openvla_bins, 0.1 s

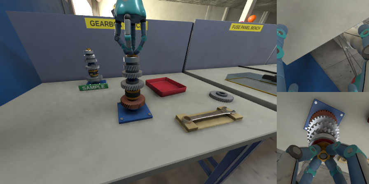R -22 -131 291, 0 89 46, 99 6 -11, 14, tips 0 -14 123, 15 0 122, 0 13 123, -12 0 122. L -235 -138 86, 0 89 46, 89 -21 40, 126, tips 0 73 123, 73 0 123, 0 -73 123, -73 0 123. Base. Camera 259, 0 -89 -46

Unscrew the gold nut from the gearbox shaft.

127 128 128 128 87 108 0 128 128 128 128 128 128 128 128 128 128 128 128 128 128 128 128 128 128 255 128 128 128 128 128 128 128 128 128 128 128 128 128 128 128
